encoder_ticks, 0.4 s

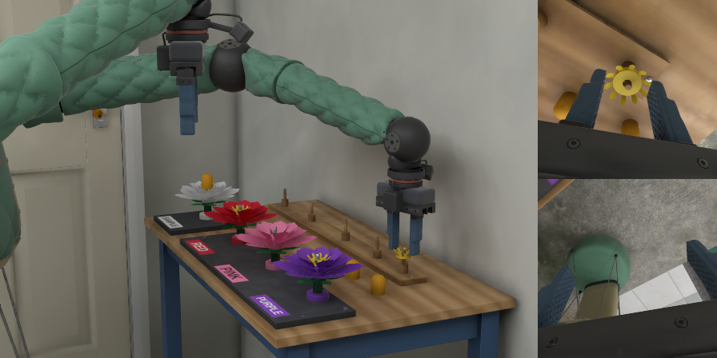R joints 116 72 -85 125 -66 109 -123, 547 -372 362, 0 0 -100, 0 -100 0, 110. L joints 100 10 -111 66 107 -76 90, 939 -70 66, 0 0 -100, 61 -79 0, 42. Torso joints 542. Camera 612 -1720 565, 4 98 -21, 100 -4 -1
3363,2863,1078,3468,1292,3283,653,110,3182,2158,784,2798,3263,1182,3071,42,542

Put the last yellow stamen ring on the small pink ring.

3363,2863,1077,3468,1292,3283,653,110,3206,2165,784,2815,3279,1170,3077,34,543
